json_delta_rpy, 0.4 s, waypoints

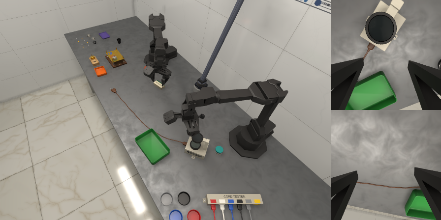R 323 -60 197, 11 4 -99, -31 95 0, 66. L 389 310 215, -8 11 -99, 48 88 6, 52. Camera 757 597 926, -38 -50 -78, -81 58 2

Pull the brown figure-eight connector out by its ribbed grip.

{"right": {"position": {"x": 30.6, "y": -62.5, "z": 9.7}, "rotation": {"roll": 5.7, "pitch": -6.8, "yaw": 21.3}}, "left": {"position": {"x": 16.0, "y": -62.6, "z": -58.0}, "rotation": {"roll": 5.5, "pitch": 12.1, "yaw": -23.2}, "grip": 0.68}}
